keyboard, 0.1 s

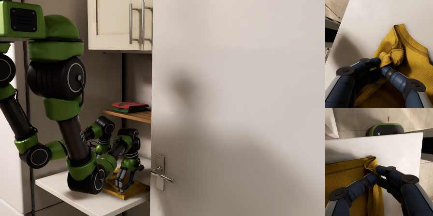R -165 592 1313, -30 89 -34, -59 -45 -67, 0, tips 0 -11 144, 12 3 147, -12 2 146. L -320 577 1480, -30 89 -33, 22 40 89, 0, tips 0 8 145, 12 -5 147, -12 -5 147. Camera 1492, 0 17 99, 100 -2 0

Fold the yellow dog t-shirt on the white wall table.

R> f1 L> f2 w1
